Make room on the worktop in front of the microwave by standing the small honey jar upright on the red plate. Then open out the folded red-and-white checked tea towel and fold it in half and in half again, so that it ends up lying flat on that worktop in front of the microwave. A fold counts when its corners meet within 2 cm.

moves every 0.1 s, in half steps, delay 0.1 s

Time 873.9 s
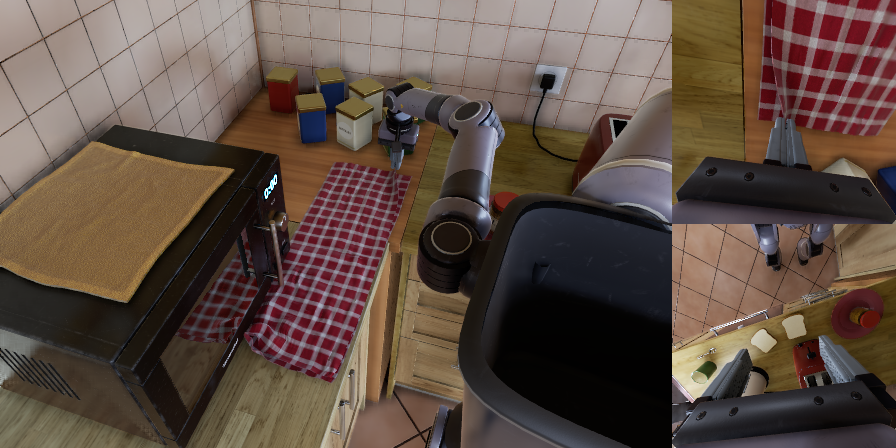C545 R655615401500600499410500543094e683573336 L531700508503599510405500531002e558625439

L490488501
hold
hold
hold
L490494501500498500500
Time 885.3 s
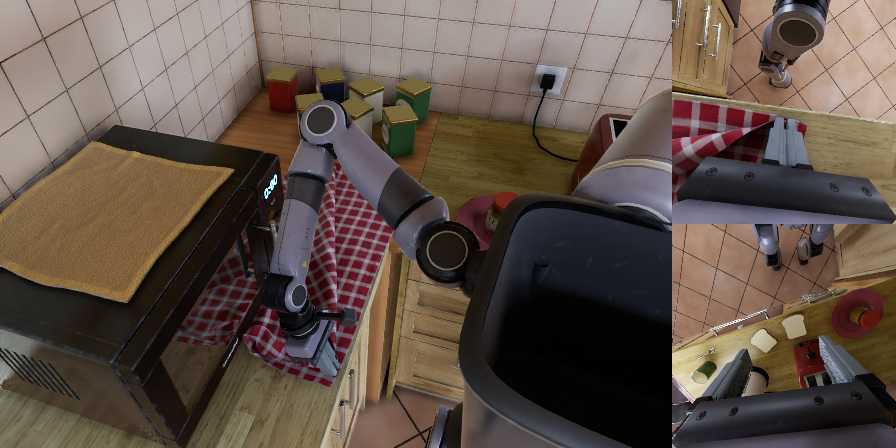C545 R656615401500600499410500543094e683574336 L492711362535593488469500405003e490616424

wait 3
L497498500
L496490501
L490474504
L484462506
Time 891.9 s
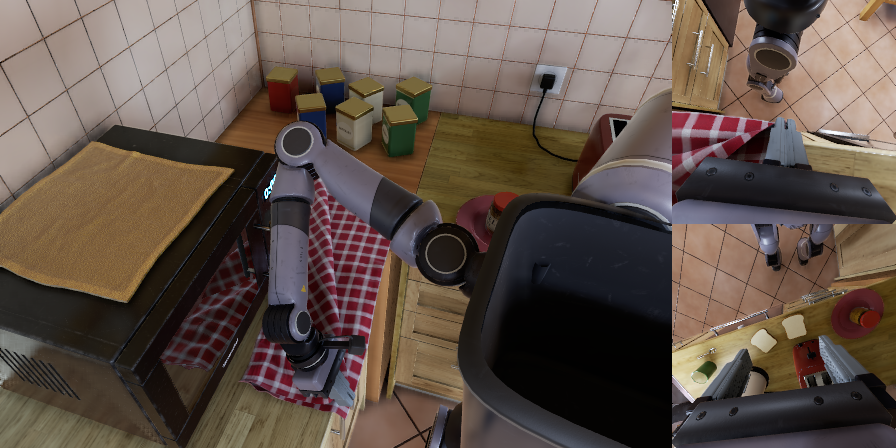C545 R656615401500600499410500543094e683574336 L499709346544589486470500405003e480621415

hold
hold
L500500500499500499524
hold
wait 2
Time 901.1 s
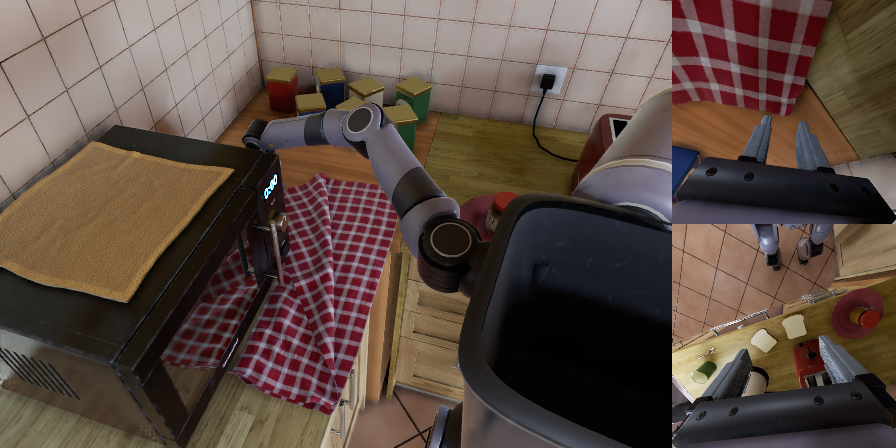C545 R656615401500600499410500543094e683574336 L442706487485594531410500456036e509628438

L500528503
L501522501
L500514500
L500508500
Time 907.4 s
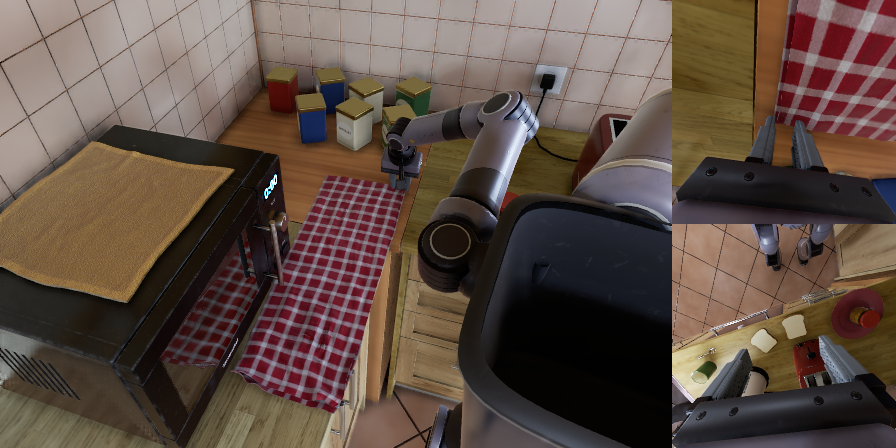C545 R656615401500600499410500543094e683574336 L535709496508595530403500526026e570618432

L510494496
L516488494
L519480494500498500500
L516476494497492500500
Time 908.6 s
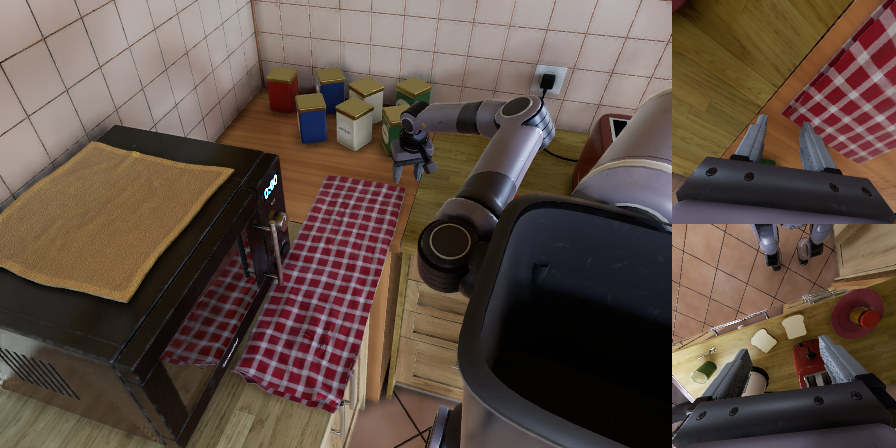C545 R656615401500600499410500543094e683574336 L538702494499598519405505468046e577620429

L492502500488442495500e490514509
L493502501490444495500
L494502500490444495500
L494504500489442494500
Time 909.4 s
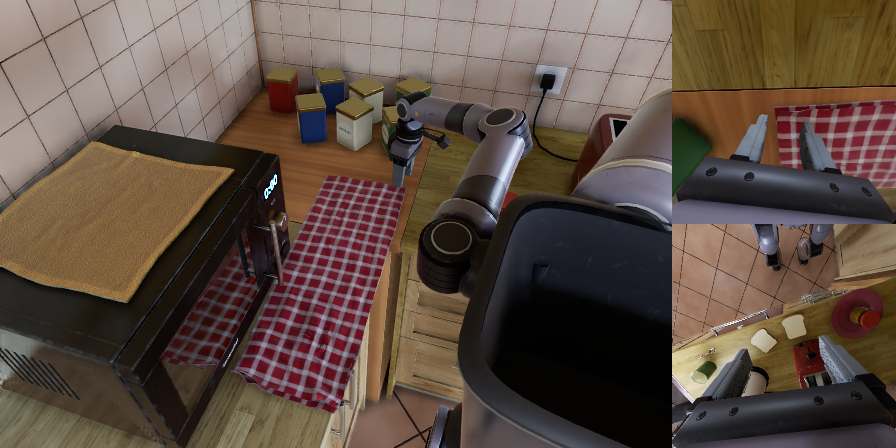C545 R655615401500600499410500543094e683574336 L535703495498600499461498408046e570628435

L500500500497480497500
L500498500499492499500
hold
hold
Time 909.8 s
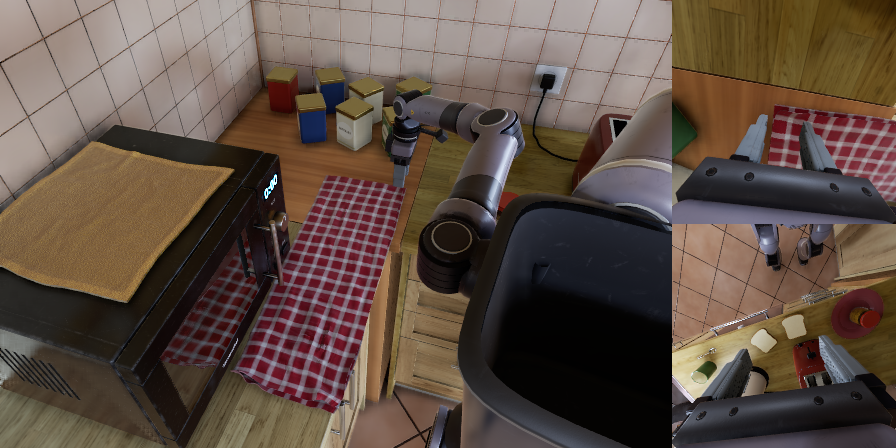C545 R656615401500600499410500543094e683574336 L534703495499600496472496404046e569628435

hold
L501510501500498500500
L504520502
L504528502497496500500
L506532503
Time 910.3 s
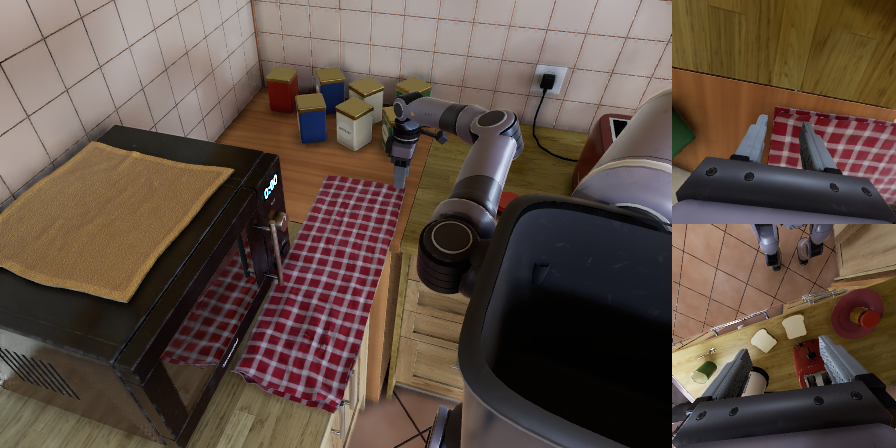C545 R656615401500600499410500543094e683574336 L535706495499600496474496404046e568631436

L504528502499496501500
L503524500
L501516501
L500508500
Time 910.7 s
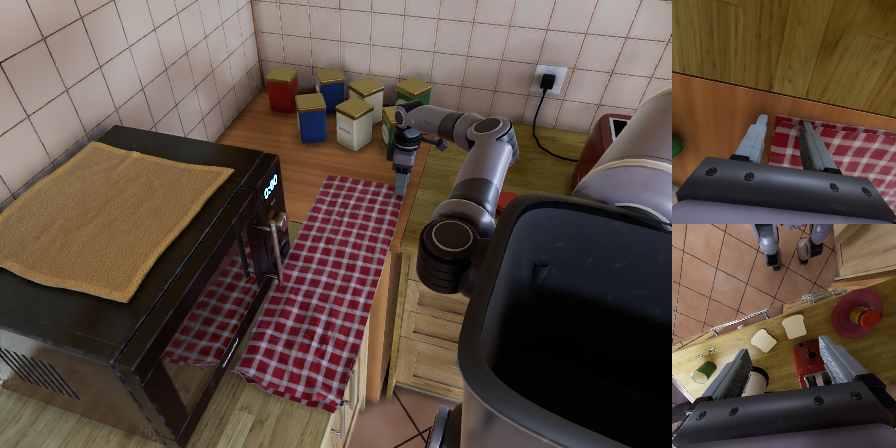C545 R656615401500600499410500543094e683574336 L536712495498600495476495403046e567634436

L500502500
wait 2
L500502500500500500460
L500504500500500500460
L500502500500500500460
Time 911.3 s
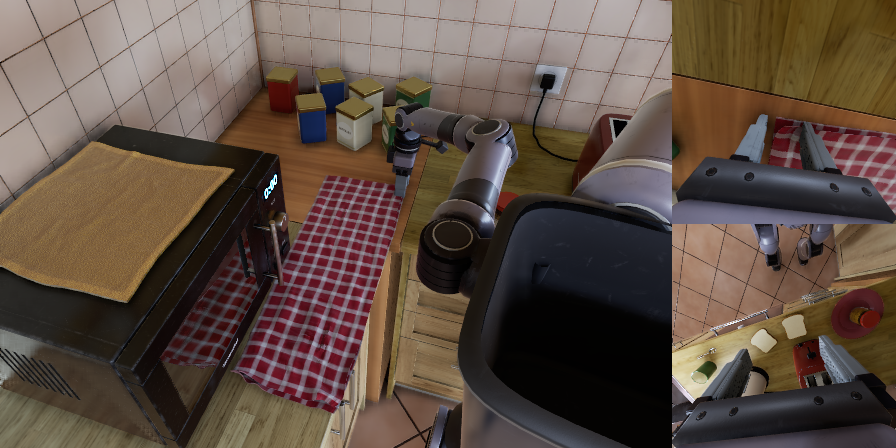C545 R656615401500600499410500543094e683574336 L536712495499600495476495403046e567635436

hold
L500502500500500500491
L500504500500500500495
hold
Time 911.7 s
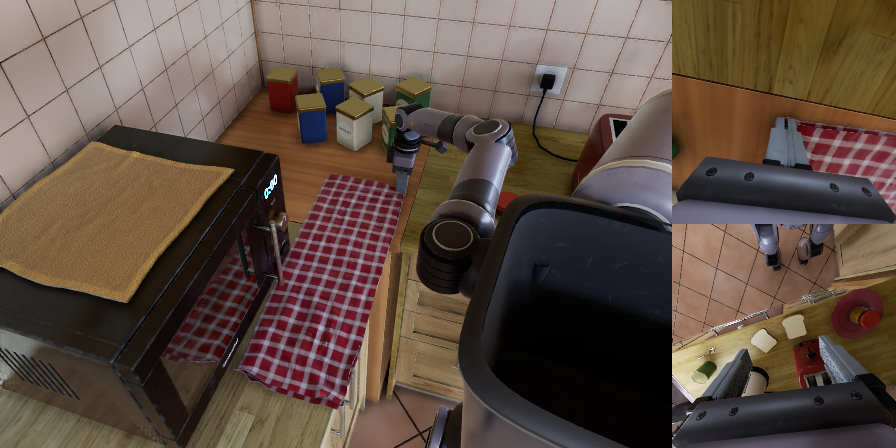C545 R656615401500600499410500543094e683574336 L536712495498600495476495403003e567635436

hold
L500502500
hold
hold
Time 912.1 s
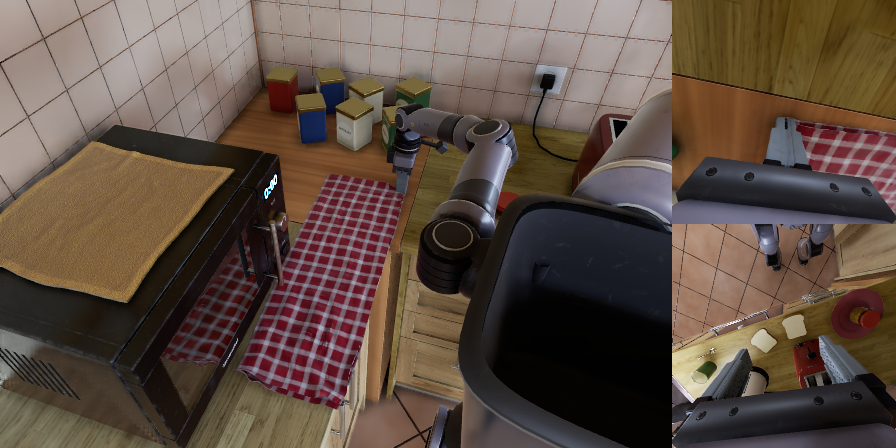C545 R656615401500600499410500543094e683574336 L536712495498600495476495403002e567635436

L499496499
L499490496
L495476488e506476497
L491462481e512466492
L490454474e518462487
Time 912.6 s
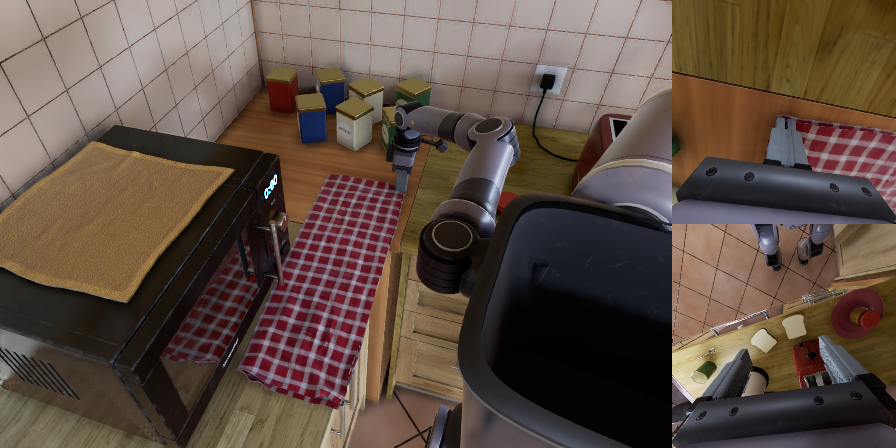C545 R656615401500600499410500543094e683574336 L535709493499600495476495403002e569630435

L489454470
L490462474
L492474483
L496488490
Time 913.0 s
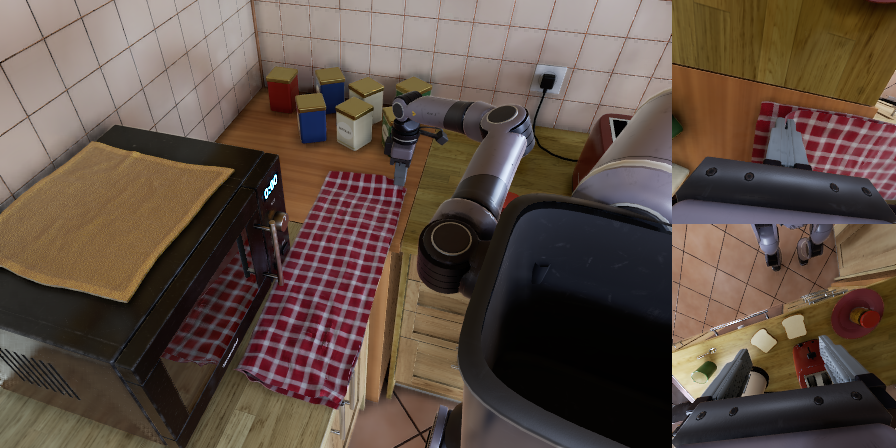C545 R656615401500600499410500543094e683574336 L533699487499600495476495403002e573624433

hold
hold
hold
L503510506501500499500
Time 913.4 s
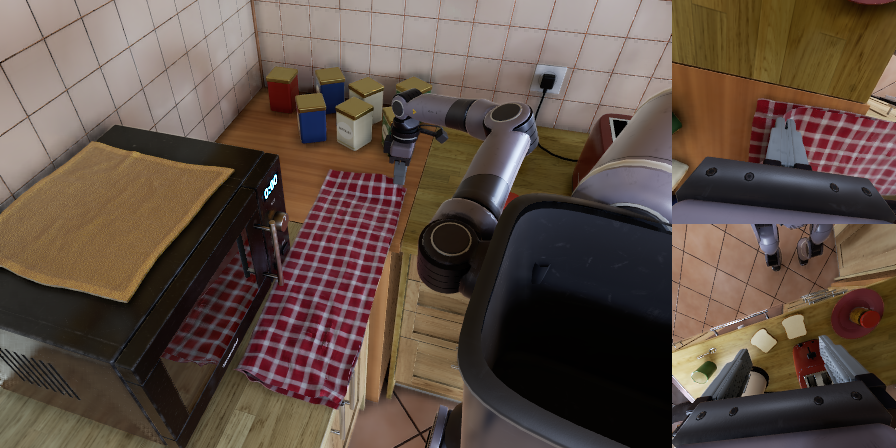C545 R655615401500600499410500543094e683574336 L532699487499600495476495403002e573624432

L505520512504500499500
L508532517506500497500
L510538520506500497500
L507538520504500499500
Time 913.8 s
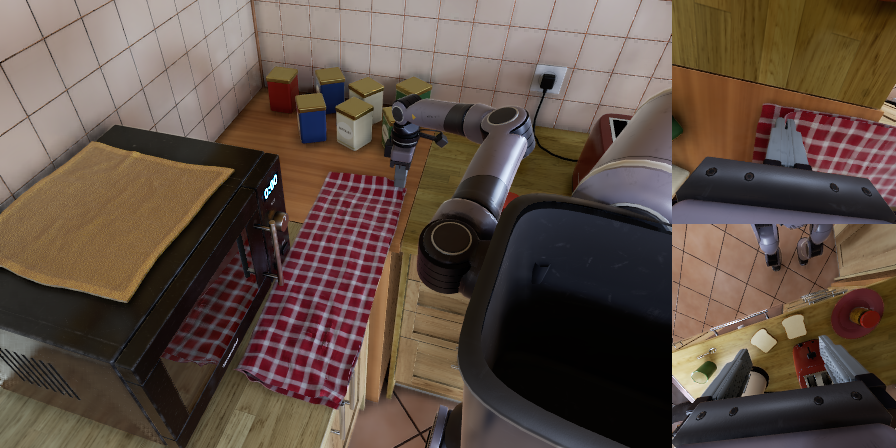C545 R656615401500600499410500543094e683574336 L534705490500600498476498403002e572627434

L506534516504500499500
L505524512
L503514506501500501540
L501506501500500500540
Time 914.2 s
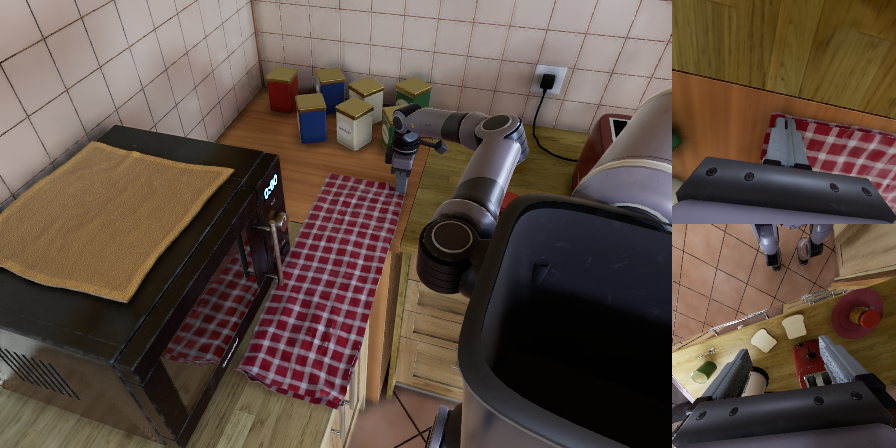C545 R655615401500600499410500543094e683574336 L535711493500600500476500403002e571631435

L500502500500500500540e497492500
L500500500500500500540e496490501
L500498500500500500540e500498500
hold
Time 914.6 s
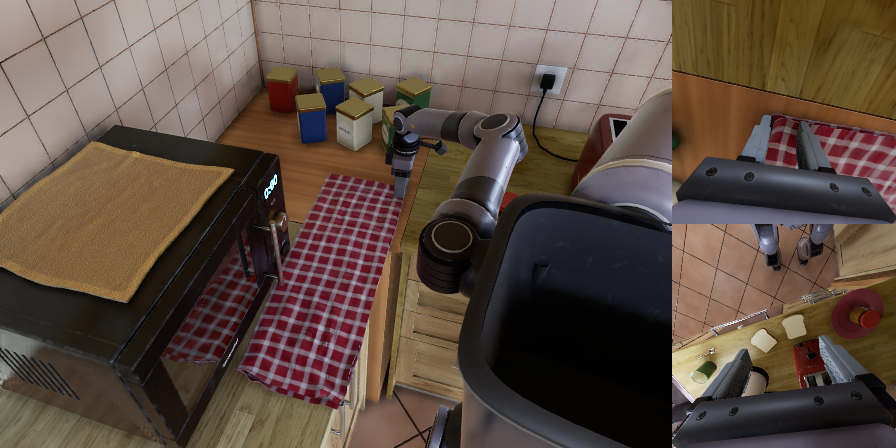C545 R655615401500600499410500543094e683574336 L535711493500600500476500403042e570630435

hold
hold
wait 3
L500498500
L500494500
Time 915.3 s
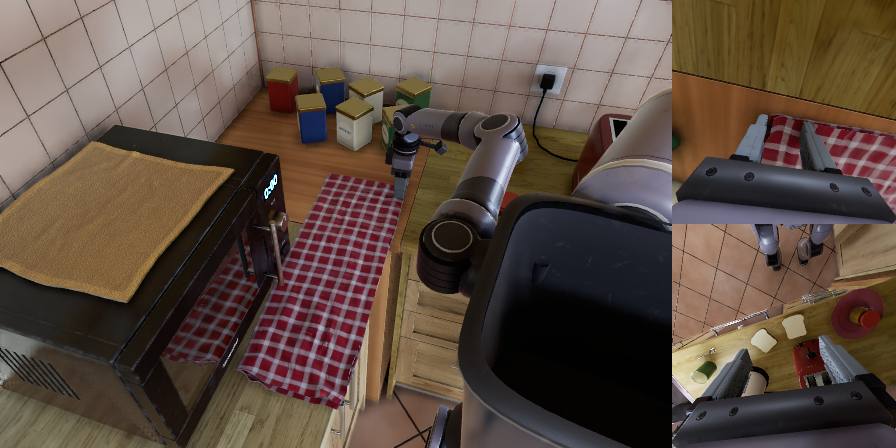C545 R656615401500600499410500543094e683574336 L535711493500600500476500403046e570631435

L500484500
L500476500
L500474500
L500476500
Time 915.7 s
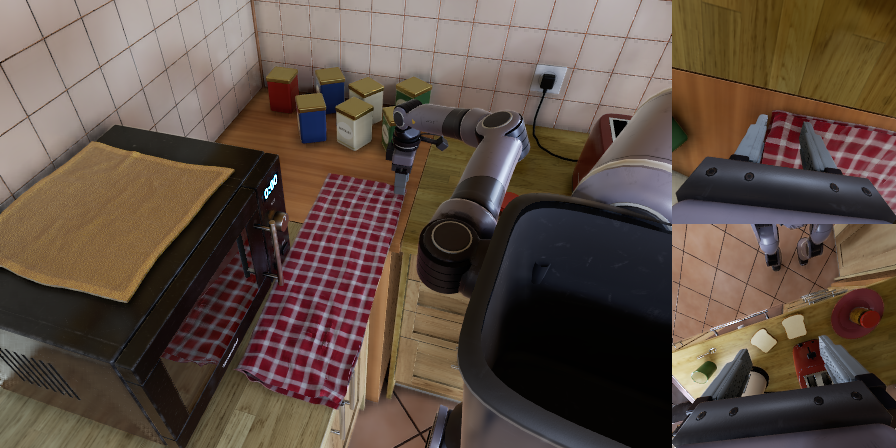C545 R656615401500600499410500543094e683574336 L535706493500600500476500403046e571628434

L500486500
hold
L499500499
hold
L500502500500502500496
L501508501497502500500
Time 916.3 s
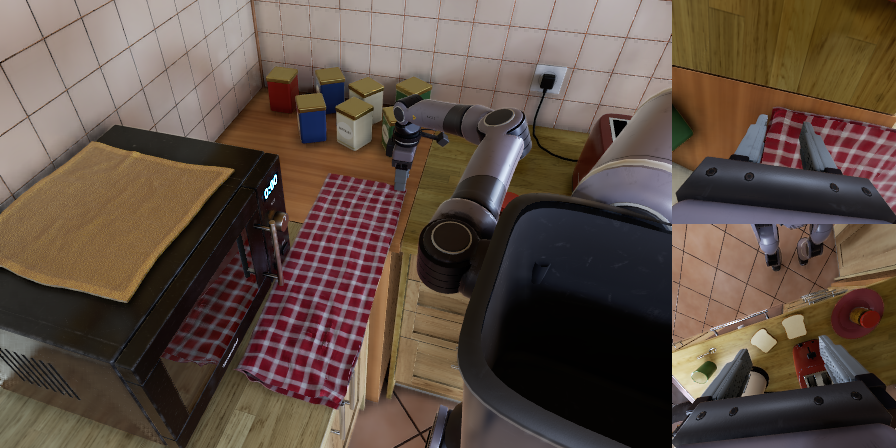C545 R656615401500600499410500543094e683574336 L535704493500600500476500403046e571627434

L501516501494504503500
L501524501494506503500
L503528503494506503500
L503528503496504501500
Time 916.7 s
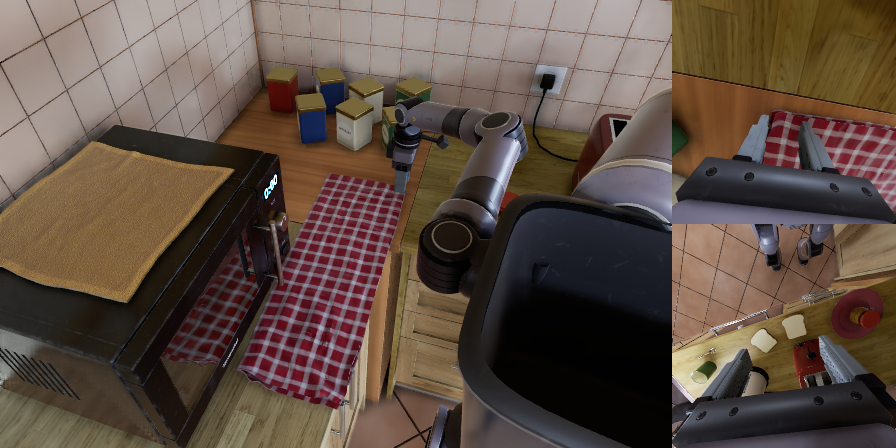C545 R656615401500600499410500543094e683574336 L535708493499600496473496404042e570632435

L501522501496502501500
L500514500
L500508500
hold
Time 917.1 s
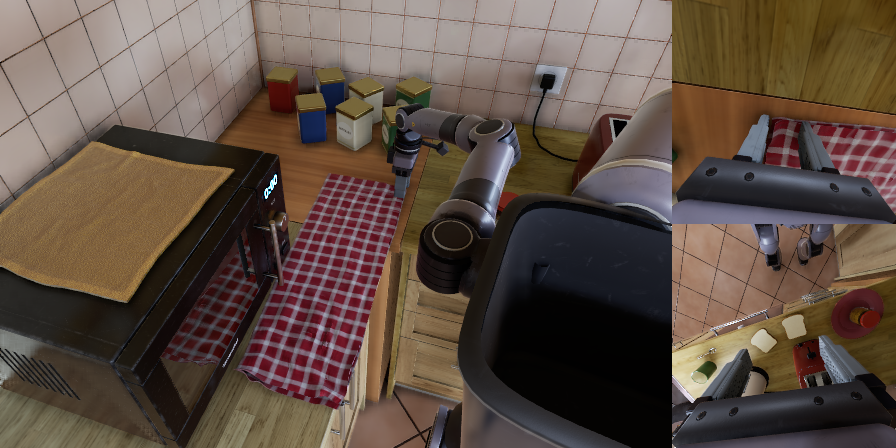C545 R655615401500600499410500543094e683574336 L535712493498600494471493404042e568634436

hold
hold
L500504500500500500488
L501504499500500500475
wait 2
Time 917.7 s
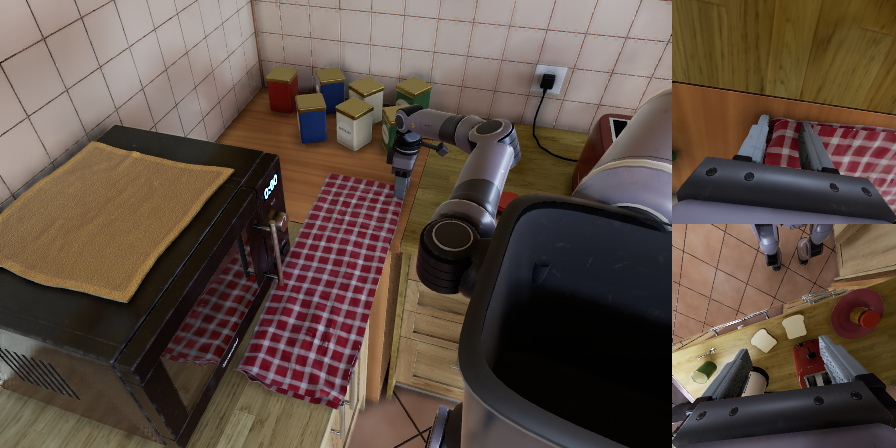C545 R656615401500600499410500543094e683574336 L536713493498600494471494404032e569634436

hold
L500504503500502500491
L501504501500500500491
hold
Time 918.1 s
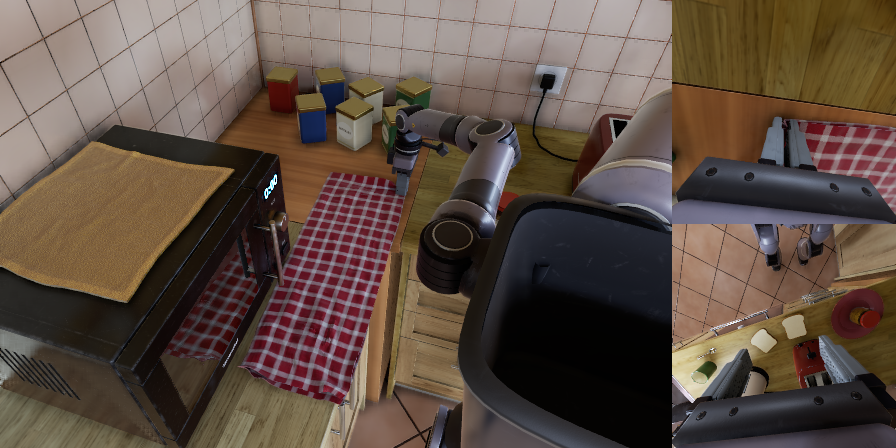C545 R656615401500600499410500543094e683574336 L536712493498600494471493405009e569634436

hold
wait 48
L499500499
L497492494e500484500
L495476488
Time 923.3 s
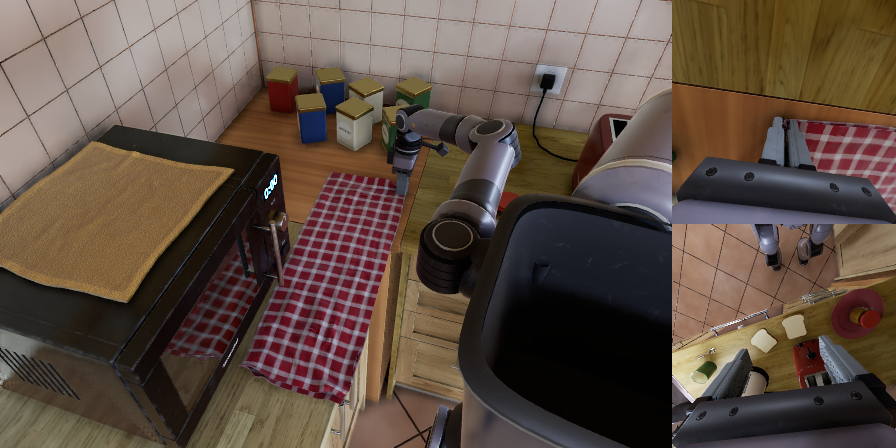C545 R656615401500600499410500543094e683574336 L535712493498600494471493404008e569633436

L491462481
L489454475500500500495
L489454473
L490462474
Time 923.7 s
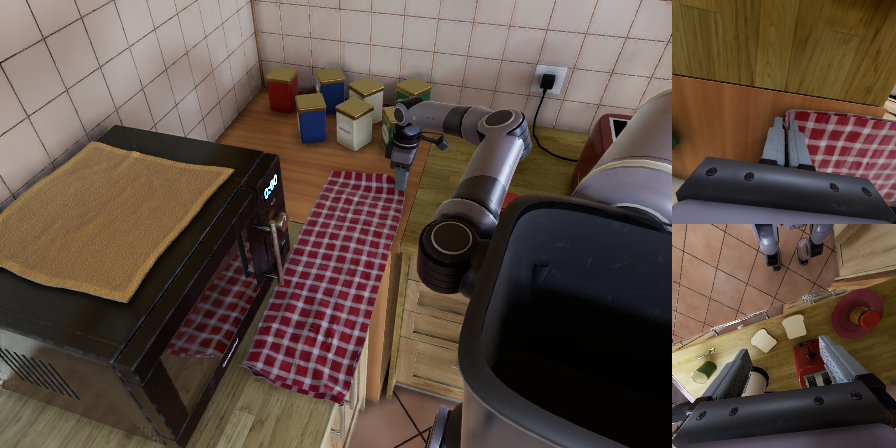C545 R655615401500600499410500543094e683574336 L533703488498600494471494404008e572626433

L493474480
L496488490
hold
hold
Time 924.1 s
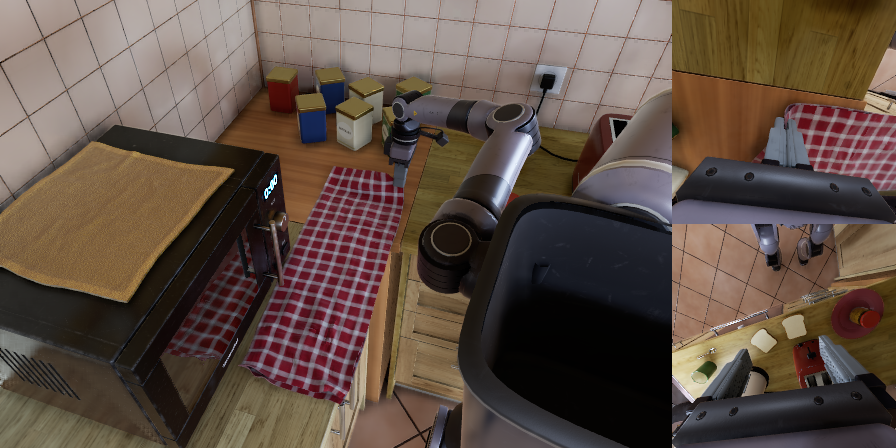C545 R655615401500600499410500543094e683574336 L532699485498600494471493405004e574624432

hold
hold
L495494491501500499500
L490484480500500497500
L483470464500500494500
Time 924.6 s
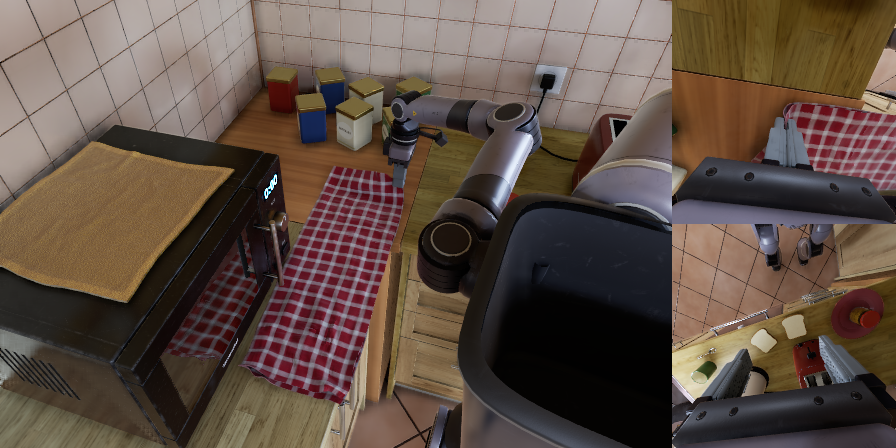C545 R655615401500600499410500543094e683574336 L531698483499600494471494405004e574622431

L476458449500500492500e502452485
L469448436502502490500e498440480
L466442426499502490500e497440479
L464440422499500490500e494444478
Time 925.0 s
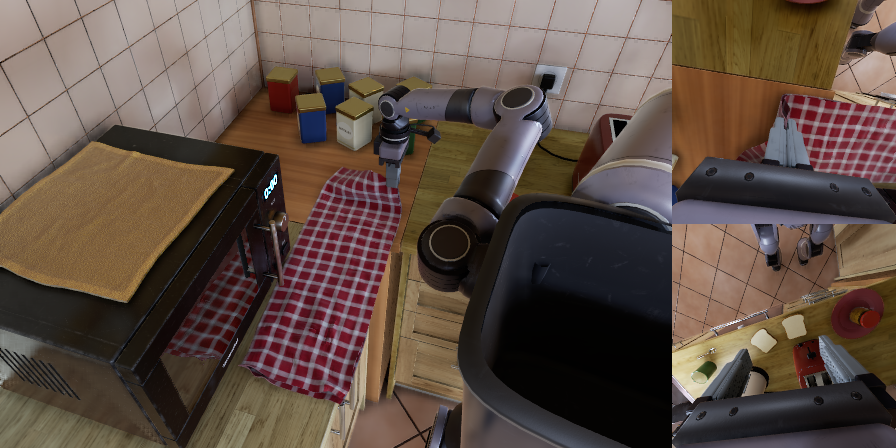C545 R655615401500600499410500543094e683574336 L525687469506600495470497405004e574610427

L465442419501500489500e488446478
L463454415498500489500e483450481
L464466412498500489500
L465480408496500487500
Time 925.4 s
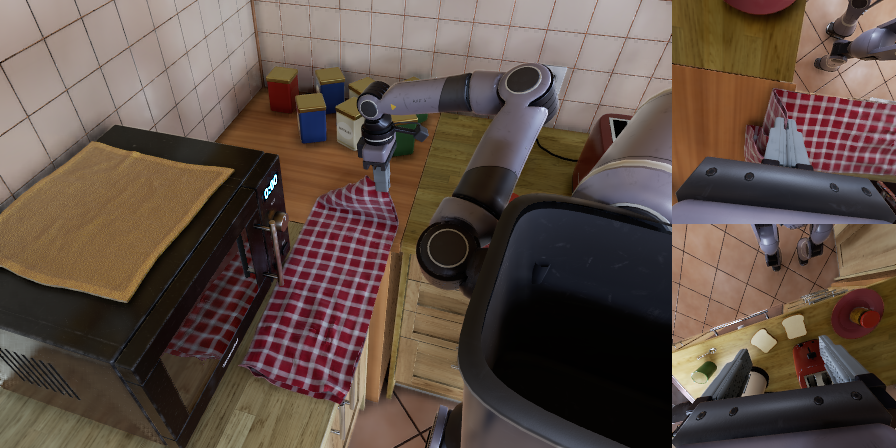C545 R656615401500600499410500543094e683574336 L517676448516599496469501405004e571599422

L465490402494500487500
L466496399494500487500e459468499
L467498398495500488500e450466499
L467500398495500488500e445470501
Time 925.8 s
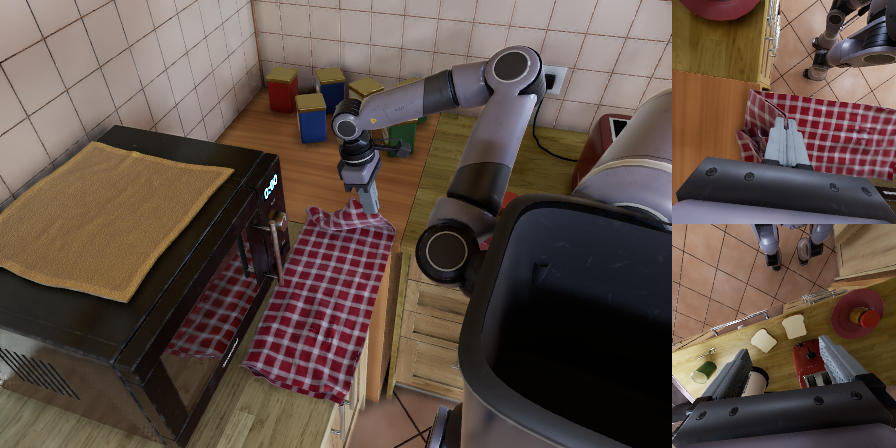C545 R655615401500600499410500543094e683574336 L511675429525597493469501405004e562591422

L466502399494500487500e435476505
L467510401493500490500e429482508
L470518401495500491500e424488509
L472528404496500493500e417496510
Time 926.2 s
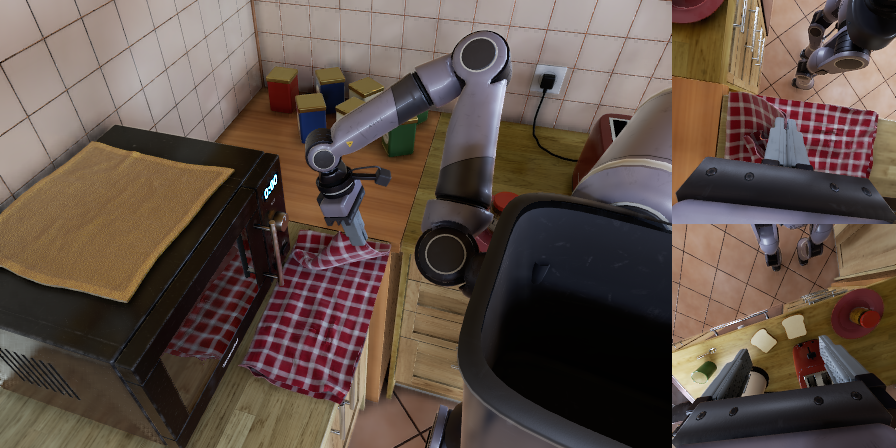C545 R655615401500600499410500543094e683574336 L504677407534594490470501405004e547587423

L474540405495500494500e408504508
L475548407496502496500
L476550408496502496500
L475550409497500497500
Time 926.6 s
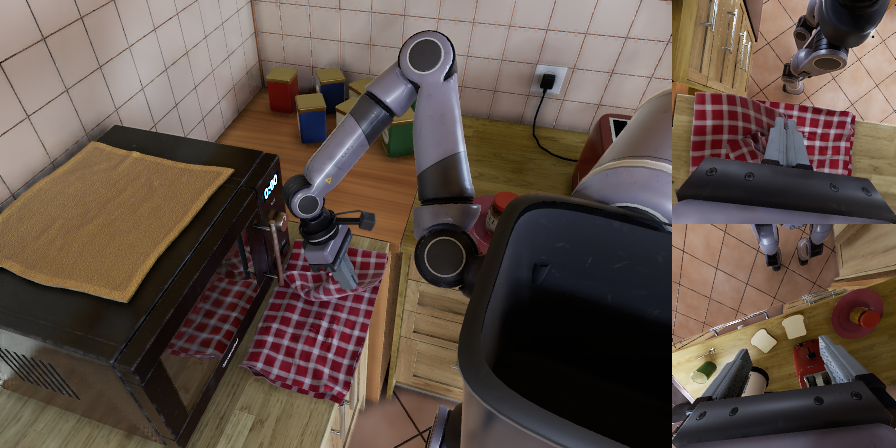C545 R655615401500600499410500543094e683574336 L500686387539591488469501405004e524588424

L475550412497500497500
L477548418
L481544425497500500500
L483538437
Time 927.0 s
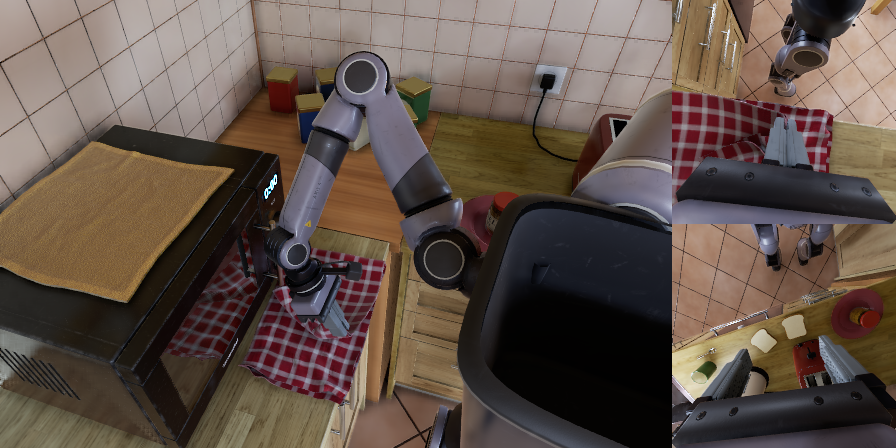C545 R655615401500600499410500543094e683574336 L496698367541590488470501405004e501596419

L487530450
L490520466
L495512480
L498506491
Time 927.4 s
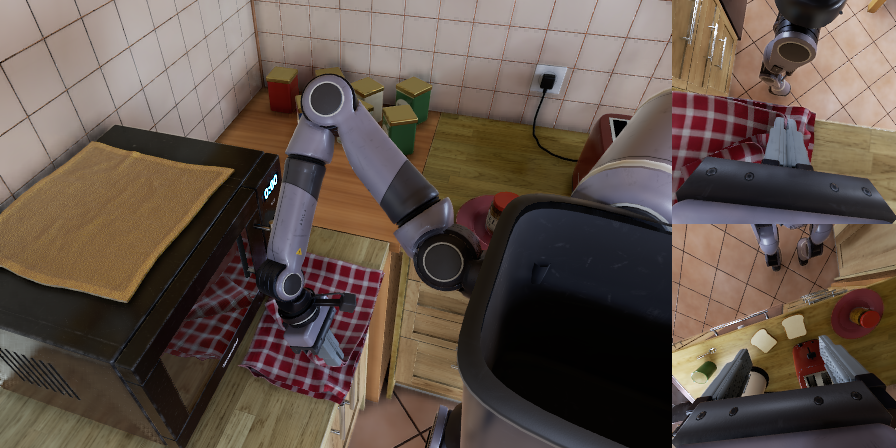C545 R655615401500600499410500543094e683574336 L494701361540591487469500405004e491601416

hold
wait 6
L502504496
L502508493
L502514487
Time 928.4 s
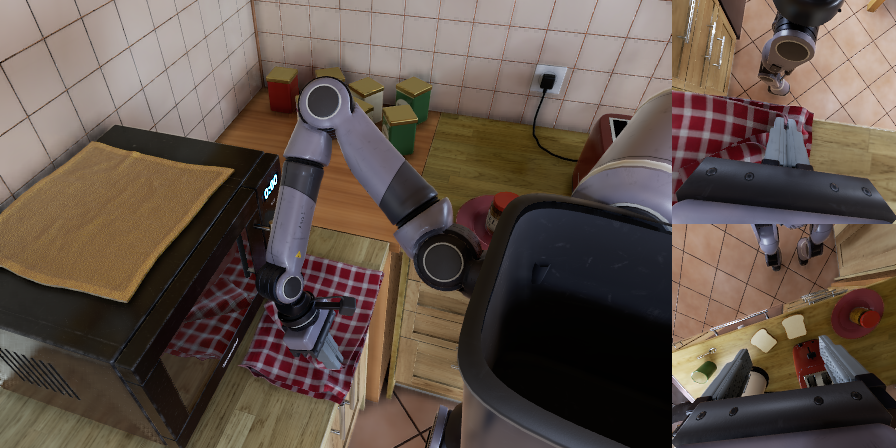C545 R656615401500600499410500543094e683574336 L494702360540591487469500405004e490602415

L501520483
L502524482
L501522483
L501516486
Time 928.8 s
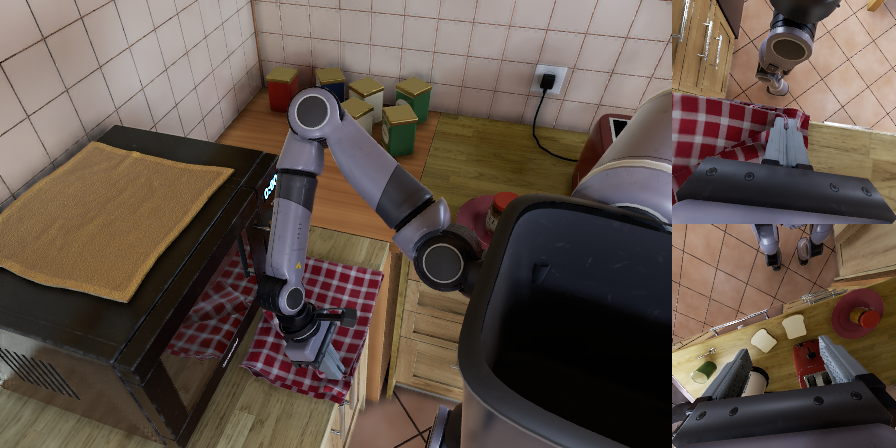C545 R655615401500600499410500543094e683574336 L495707357540591487470500405004e485605412

L500512492
L502508496
hold
hold
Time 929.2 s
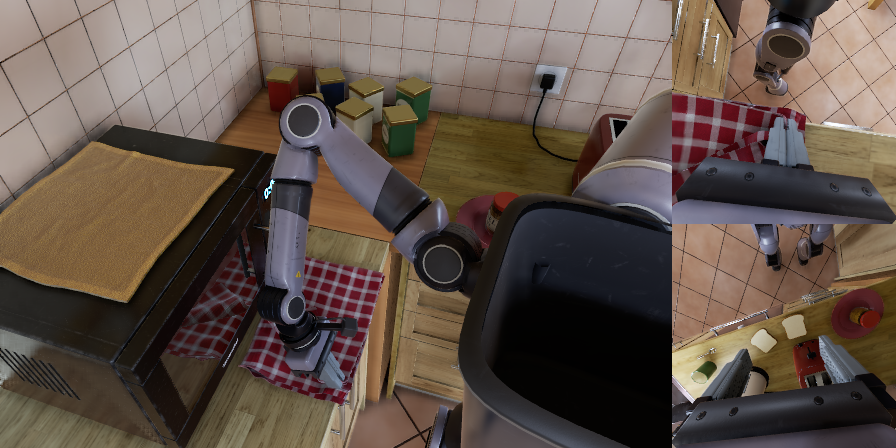C545 R656615401500600499410500543094e683574336 L494708355540591487469500405005e483607411

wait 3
L503502500499500499521
hold
hold
L500502500
